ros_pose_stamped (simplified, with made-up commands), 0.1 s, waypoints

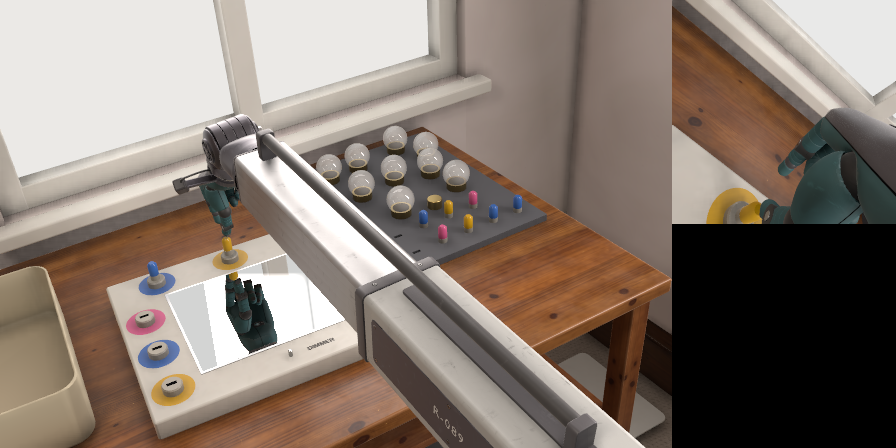R 891 -325 878, 2 -2 -100, 91 -42 2, 11, tips 15 27 122, 15 70 123, 7 35 83, -8 30 74, -18 30 66. Base. Camera -5 374 1566, 57 -62 -54, -78 -62 -10
pose: {position: {x: 0.8910, y: -0.3246, z: 0.8777}, orientation: {x: 0.843, y: 0.538, z: 0.002, w: 0.013}}
gripper: {position: 0.0106}
thumb: {thumb_x: 0.0153, thumb_y: 0.0266, thumb_z: 0.1216}
index: {index_x: 0.0147, index_y: 0.0697, index_z: 0.1230}
middle: {middle_x: 0.0067, middle_y: 0.0346, middle_z: 0.0826}
ring: {ring_x: -0.0085, ring_y: 0.0297, ring_z: 0.0741}
little: {little_x: -0.0177, little_y: 0.0304, little_z: 0.0658}
base: {forward: 0.0000, left: 0.0000, turn_left: 0.000}

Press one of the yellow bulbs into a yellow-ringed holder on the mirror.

pose: {position: {x: 0.8868, y: -0.3240, z: 0.8613}, orientation: {x: 0.843, y: 0.538, z: 0.003, w: 0.014}}
gripper: {position: 0.0107}
thumb: {thumb_x: 0.0160, thumb_y: 0.0273, thumb_z: 0.1218}
index: {index_x: 0.0146, index_y: 0.0693, index_z: 0.1229}
middle: {middle_x: 0.0067, middle_y: 0.0358, middle_z: 0.0866}
ring: {ring_x: -0.0084, ring_y: 0.0308, ring_z: 0.0772}
little: {little_x: -0.0176, little_y: 0.0314, little_z: 0.0694}
